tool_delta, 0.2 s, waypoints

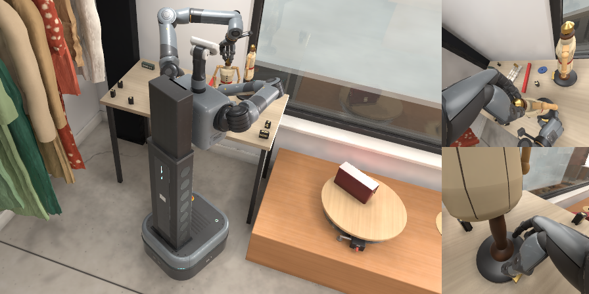R 143 1398 1831, -25 83 49, 93 6 36, 42, tips 19 5 124, 27 83 124, 6 44 74, -13 41 66. L 127 1076 1862, 9 98 -19, 46 -21 -86, 18, tips 18 -25 123, 25 -58 124, 6 -60 124, -14 -43 56. Base. Camera 1428, 5 68 73, 100 -8 0

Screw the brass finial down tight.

R496500505501498501499t498502500i500501500m500500499r500500498 L498499501500497515485t500471490i499515494m500514493r500501501 B500500500
